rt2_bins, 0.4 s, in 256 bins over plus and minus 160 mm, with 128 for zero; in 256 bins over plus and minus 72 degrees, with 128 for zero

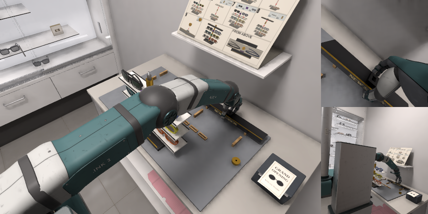R 69 -775 54, 2 2 -100, -4 -100 -2, 58, tips 15 10 125, 21 83 126, 4 83 125. Base. Camera -179 -157 712, 54 -45 -71, -66 -75 -3

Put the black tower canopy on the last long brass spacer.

0 128 128 128 128 128 128 132 128 134 128 128 125 128 129 124 129 128 128 128
